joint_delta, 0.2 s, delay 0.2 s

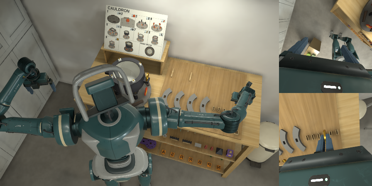R joints 79 107 -104 70 108 -52 -20, 241 -748 145, 28 -12 -95, -38 -92 0, 5. L joints 137 84 -103 122 -67 115 -137, 299 363 403, 0 0 -100, 0 -100 0, 110. Torso joints 467. Base. Camera -483 -111 1469, 55 -3 -84, -10 -99 -4

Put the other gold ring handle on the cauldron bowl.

R438540646760339449783495 L500500500500500500500500
